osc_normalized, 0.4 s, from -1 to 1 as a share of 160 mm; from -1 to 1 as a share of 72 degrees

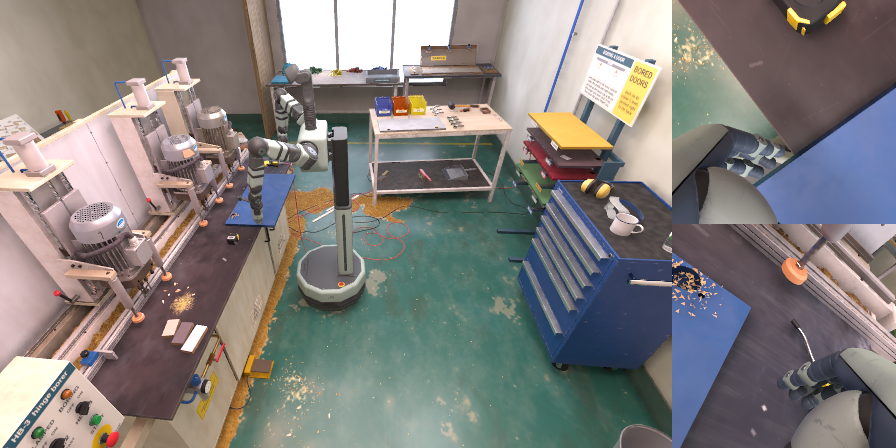R 374 -386 917, -6 12 -99, 91 -41 -10, 65, tips 13 2 105, 18 80 107, 3 80 105, -11 81 102. L 380 261 943, 16 -84 -52, 2 -53 85, 81, tips 12 10 103, 18 -89 104, 3 -90 105, -10 -90 102. Base. Camera -118 1810 2047, 3 -79 -61, -100 0 -4

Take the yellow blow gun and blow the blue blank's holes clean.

[0.122, -0.253, 0.003, -0.061, -0.067, 0.510, -0.73, -0.006, -0.118, -0.011, 0.000, 0.019, -0.013, 0.000, 0.031, -0.003, 0.000, 0.000, 0.000, 0.082, 0.026, 0.048, -0.157, -0.026, 0.084, -1.00, 0.000, 0.000, 0.000, 0.000, 0.000, 0.000, 0.000, 0.000, 0.000, 0.000, 0.000, 0.000, 0.000, 0.000, 0.000]
